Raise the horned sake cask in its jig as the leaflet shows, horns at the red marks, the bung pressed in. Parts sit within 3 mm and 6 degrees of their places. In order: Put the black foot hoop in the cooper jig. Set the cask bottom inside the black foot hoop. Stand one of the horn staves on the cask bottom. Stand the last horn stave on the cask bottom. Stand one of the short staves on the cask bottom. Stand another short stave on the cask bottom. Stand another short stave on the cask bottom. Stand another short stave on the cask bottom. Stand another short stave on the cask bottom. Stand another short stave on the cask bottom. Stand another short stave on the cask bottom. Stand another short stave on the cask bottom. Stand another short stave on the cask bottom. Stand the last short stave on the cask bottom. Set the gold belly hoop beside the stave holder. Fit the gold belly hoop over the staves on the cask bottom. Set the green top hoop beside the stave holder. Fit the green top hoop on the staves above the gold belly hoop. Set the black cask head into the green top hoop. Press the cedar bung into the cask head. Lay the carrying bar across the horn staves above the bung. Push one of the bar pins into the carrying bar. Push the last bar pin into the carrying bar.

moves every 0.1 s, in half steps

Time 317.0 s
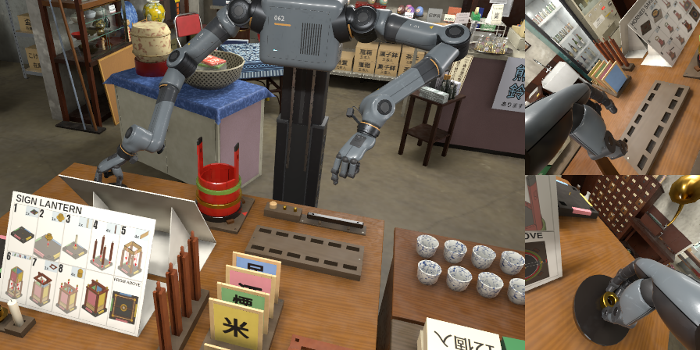C532 R373723581498600498401498487025t516528624i525569625m506569624r487542556e429633658 L566671524500600500567500574033t517487624i527420625m506456575r487460567e650589591

R578434525494470487500t503524492i499487496m500489496e453440601
R594436532493454485500t504526491i499486496e458428602
R604440535492444486500e466416596
R608446537490442485500e475414581
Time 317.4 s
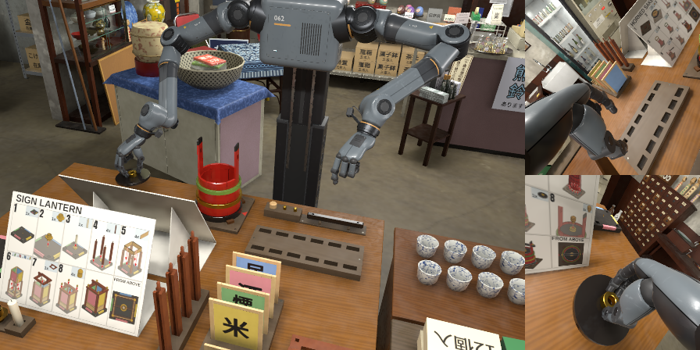C532 R394709588508599494411504455024t515528624i525569625m506569624r486543556e420618679 L566671524500600500567500574033t517487624i527420625m506456575r487460567e650589591

R611450537490444487500e485420568
R614452538490446490500e491424553
R615454536492450493500
R616456533492454496500
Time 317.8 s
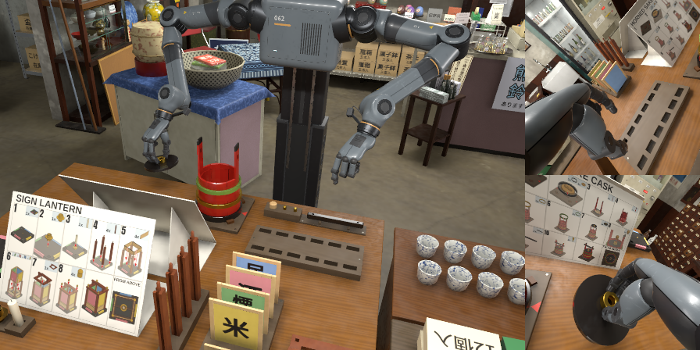C532 R418699596516598492434504425024t515528624i525569625m506569624r486543556e418602692 L566671524500600500567500574033t517487624i527420625m506456575r487460567e650589591

R618460529493458501500
R621462527494462505500
R620464520496468508500
R622466513499472511500e501506502
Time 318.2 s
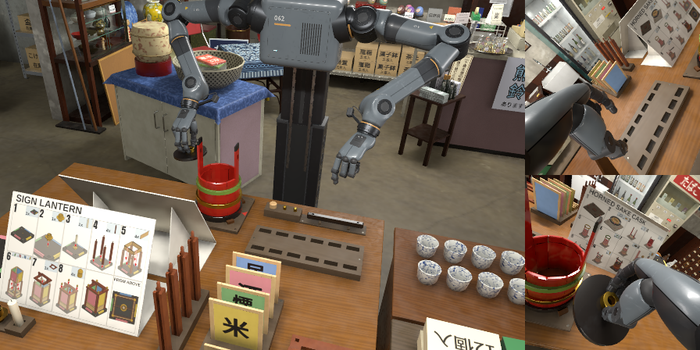C532 R444691601512599492456498410024t515528624i525569625m506569624r486543556e419596697 L566671524500600500567500574033t517487624i527420625m506456575r487460567e650589591

R622470500501476514500e503540488
R618476485504480518500e508578478
R607488464505482516500e515606458
R590498447504486512500e523612439
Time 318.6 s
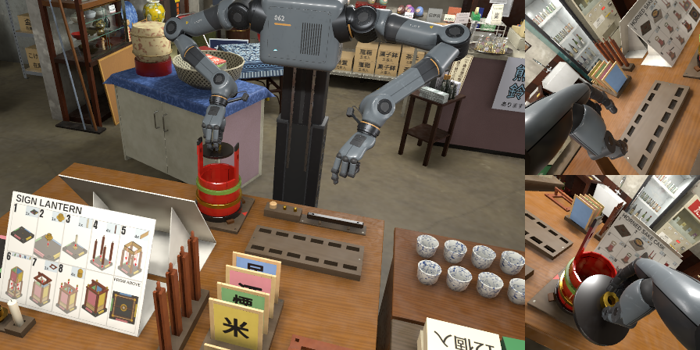C532 R468687596501600495471496404024t515528624i525569625m506569624r486543556e421612692 L566671524500600500567500574033t517487624i527420625m506456575r487460567e650589591

R557508440504492505500
R525512442
R505510458500500500500
R496506475
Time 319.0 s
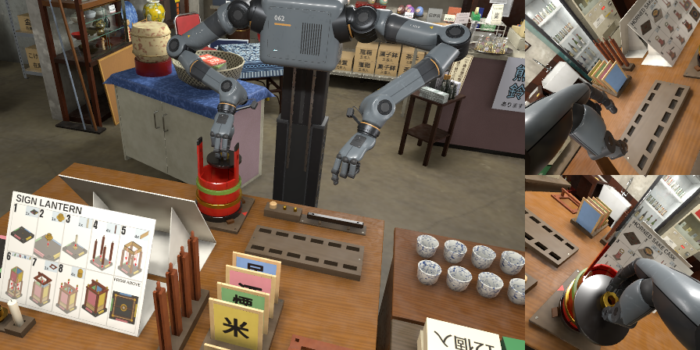C532 R474689585499600497473497404024t515528624i525569625m506569624r486543556e425626681 L566671523500600500567500574033t517487624i527420625m506456575r487460567e650589591

R495502491t504522494i499488497m500490497
R498500497t504518495i499490497m500492497
hold
R500500500
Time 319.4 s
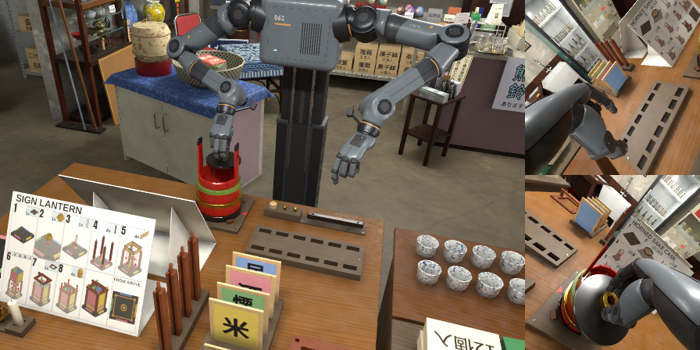C532 R473689584499600496473496404025t517527624i526569625m506569624r486543556e425626680 L566671524500600500567500574033t517487624i527420625m506456575r487460567e650589591

R500500500m500493498
R499502498
R498504494
R497504487500500497500
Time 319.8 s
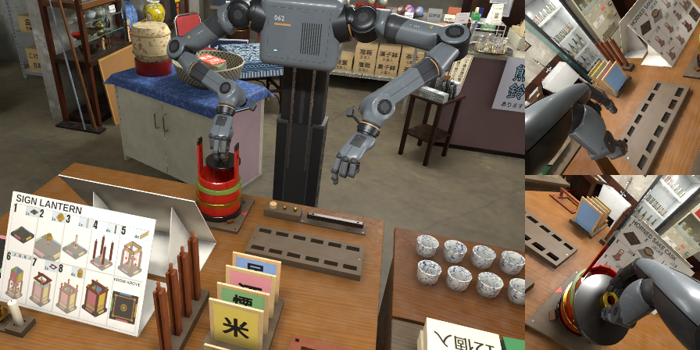C532 R473690583499600496473496404025t517527624i526569625m506569624r486543556e425627680 L566671524500600500567500574033t517487624i527420625m506456575r487460567e650589591

R497506480
R496506475500500497500
R495504474
R492502473
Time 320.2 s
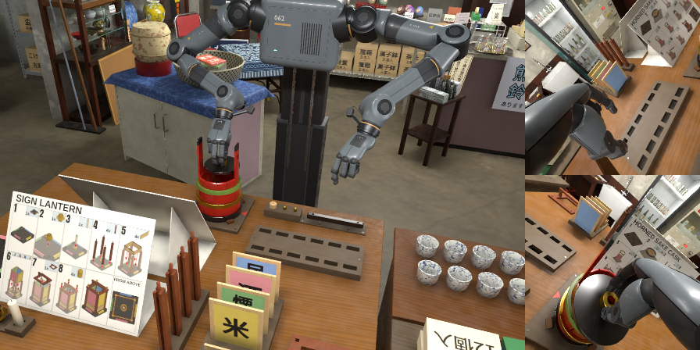C532 R472691578501600497473497404025t517527624i526569625m506569624r486543556e426628677 L566671524500600500567500574033t517487624i527420625m506456575r487460567e650589591

R492502473
R494500477t501519495
R494500479
R495500484
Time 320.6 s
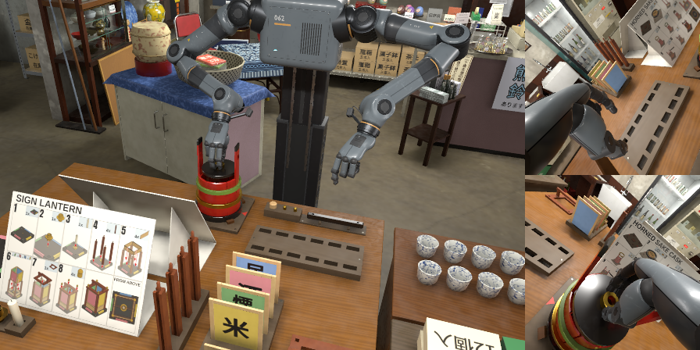C532 R470692573501600497473497404025t515527624i525569625m506569624r486543556e426629673 L566671524500600500567500574033t517487624i527420625m506456575r487460567e650589591

R497502490
hold
hold
hold
R500500500501500502500
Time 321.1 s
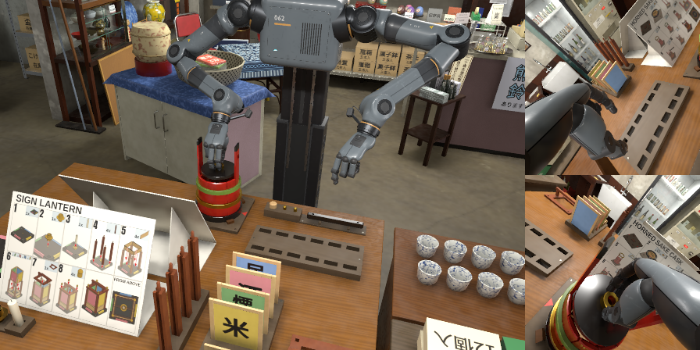C532 R470692572501600497473497404025t515527624i525569625m506569624r486543556e426630672 L566671524500600500567500574033t517487624i527420625m506456575r487460567e650589591

R499502498503500500500
R500504497504500502500t504519495
R500508497
R499510498
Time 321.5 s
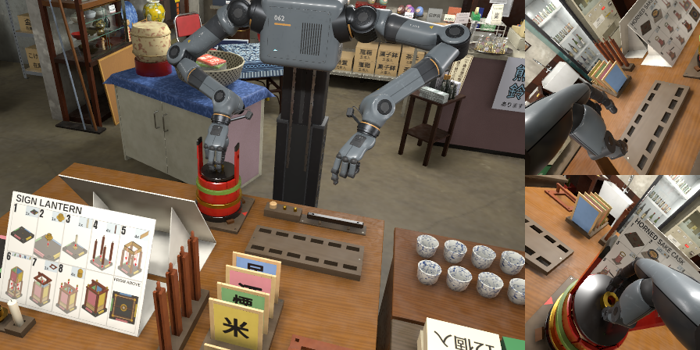C532 R470693571500600499473499404025t516527624i525569625m506569624r486543556e427630671 L566671524500600500567500574033t517487624i527420625m506456575r487460567e650589591

R498510501
R500510503e498500497
R501510502
R500510500
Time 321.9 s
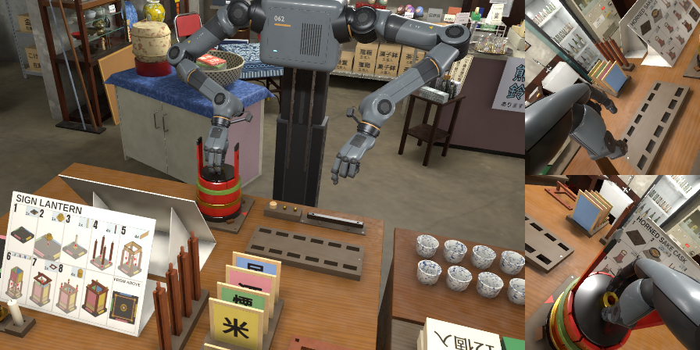C532 R470695572500600499473499404025t516527624i525569625m506569624r486543556e426631670 L566671524500600500567500574033t517487624i527420625m506456575r487460567e650589591

R500510500
R500510500
R500508500
R500508500
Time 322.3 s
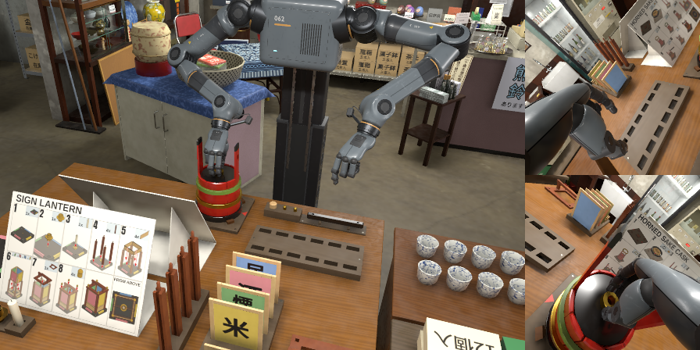C532 R470697572500600499473499404025t516527624i525569625m506569624r486543556e427632670 L566671524500600500567500574033t517487624i527420625m506456575r487460567e650589591

hold
R500502500
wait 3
Rt502514496i499492498m500494498
R500498500t501505499i500497499m500498499
Rt500499500i500501500m500501500
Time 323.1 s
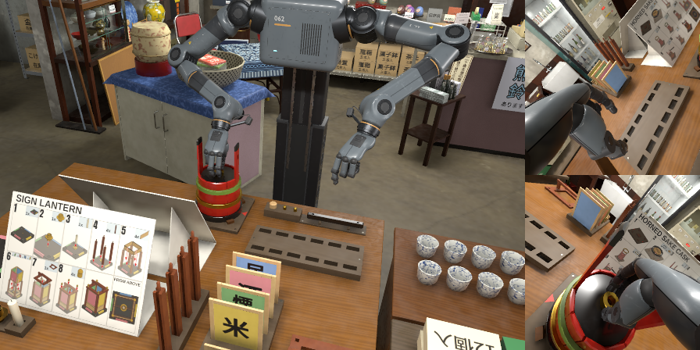C532 R470698572500600499473499404026t516526624i526569624m506570624r486543556e427632670 L566671524500600500567500574033t517487624i527420625m506456575r487460567e650589591

R500498500t500499500
Rt500499500i500502500m500502500
Rt500498500i500502500m500503500
Rt500493500i501506500m500506500r500499502
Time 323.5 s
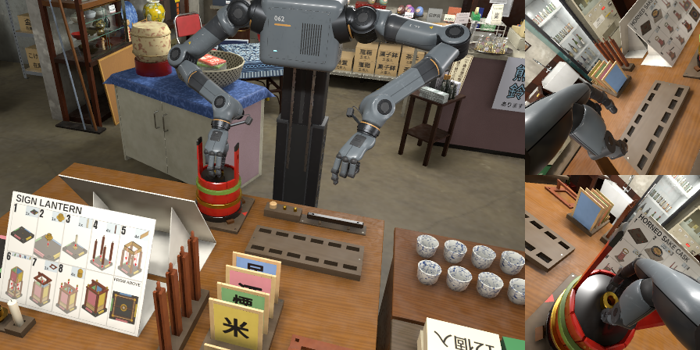C532 R470698572500600499473499404031t516524624i526572625m506572624r486542556e427632670 L566671524500600500567500574033t517487624i527420625m506456575r487460567e650589591

Rt501492499i501506500m500506500r500499505
Rt501495499i500503500m500503500r500498508
Rm500499500
Ri500499500r500499505
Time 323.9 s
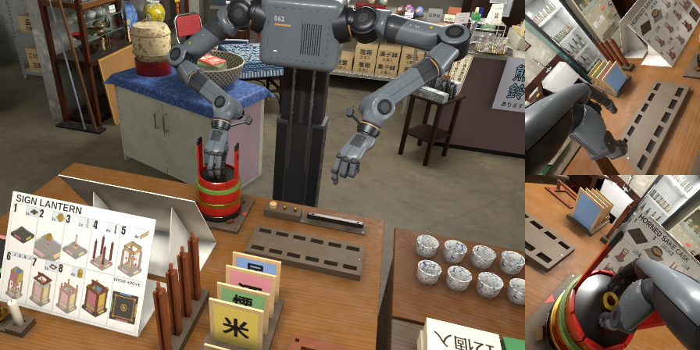C532 R470698571500600499473499404041t517518623i526576625m506576624r487540564e427632670 L566671524500600500567500574033t517487624i527420625m506456575r487460567e650589591

R500498500i500499500r500500503
hold
hold
Rr500500501
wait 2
R500490500
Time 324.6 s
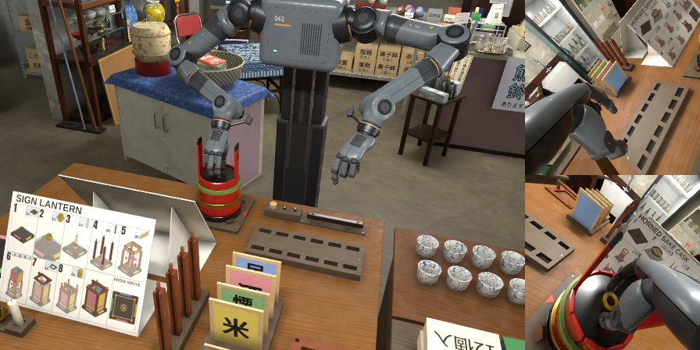C532 R470697571500600499473499404040t517518623i526575625m506575624r487540567e427632670 L566671524500600500567500574033t517487624i527420625m506456575r487460567e650589591

R502478503
R510460513500502500500
R521448527497508500500
R540454550489526499500e516514536
